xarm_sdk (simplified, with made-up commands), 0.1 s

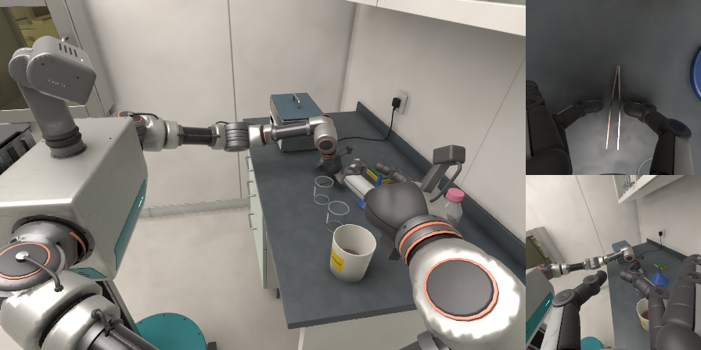R 616 -215 444, 4 100 -7, 98 -5 -20, 17, tips 0 -19 145, 23 100 132, 0 17 146, -23 100 132. L 781 328 6, 32 15 -93, 28 -96 -6, 26, tips 0 23 129, 23 -102 129, 0 -21 131, -23 -102 129. Base. Camera 422 -562 689, 6 81 -58, 100 -8 -1
right.set_servo_cartesian([615.8, -215.0, 444.1, -109.3, -77.7, 16.6])
right.set_gripper_position(118)
right.move_thumb(0.0, -18.6, 144.9)
right.move_index(23.0, 100.0, 131.5)
right.move_middle(0.0, 16.5, 146.3)
right.move_ring(-23.0, 100.0, 131.5)
left.set_servo_cartesian([780.6, 327.7, 5.7, -176.5, -20.7, 15.3])
left.set_gripper_position(178)
left.move_thumb(0.0, 23.1, 128.8)
left.move_index(23.0, -102.4, 129.4)
left.move_middle(0.0, -21.0, 130.7)
left.move_ring(-23.0, -102.4, 129.4)
base.move(0.0, 0.0, 0.0)

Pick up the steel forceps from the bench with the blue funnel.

right.set_servo_cartesian([615.9, -214.9, 444.1, -109.3, -77.7, 16.5])
right.set_gripper_position(120)
right.move_thumb(0.0, -19.3, 144.7)
right.move_index(23.0, 103.3, 128.3)
right.move_middle(0.0, 16.9, 146.4)
right.move_ring(-23.0, 103.3, 128.3)
left.set_servo_cartesian([780.6, 327.7, 2.7, -176.5, -20.7, 15.3])
left.set_gripper_position(174)
left.move_thumb(0.0, 22.9, 128.6)
left.move_index(23.0, -102.2, 128.7)
left.move_middle(0.0, -21.2, 130.9)
left.move_ring(-23.0, -102.2, 128.7)
base.move(-0.1, 0.0, 0.0)
